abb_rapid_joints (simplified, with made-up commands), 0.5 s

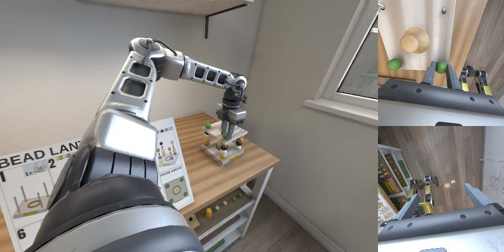R joints 6 138 20 91 -38 109 -163, 305 -352 446, 0 0 -100, 0 -100 0, 110. L joints -39 122 25 88 -64 73 9, 445 427 155, 0 0 -100, -6 -100 0, 26. Torso joints 368. Base. Head 62 30. Camera 83 80 467, 41 77 -50, 88 -47 0
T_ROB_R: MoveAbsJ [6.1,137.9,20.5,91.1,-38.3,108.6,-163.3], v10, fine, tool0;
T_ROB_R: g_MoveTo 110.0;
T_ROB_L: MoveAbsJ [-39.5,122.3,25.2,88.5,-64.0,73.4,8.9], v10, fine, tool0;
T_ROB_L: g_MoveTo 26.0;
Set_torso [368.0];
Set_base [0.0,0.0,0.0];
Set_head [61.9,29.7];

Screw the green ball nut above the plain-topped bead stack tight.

T_ROB_R: MoveAbsJ [6.1,138.0,20.5,91.1,-38.3,108.6,-163.3], v10, fine, tool0;
T_ROB_L: MoveAbsJ [-42.9,118.9,31.8,88.5,-68.2,76.6,-51.8], v60, fine, tool0;
T_ROB_L: g_MoveTo 11.5;
Set_head [61.8,29.7];
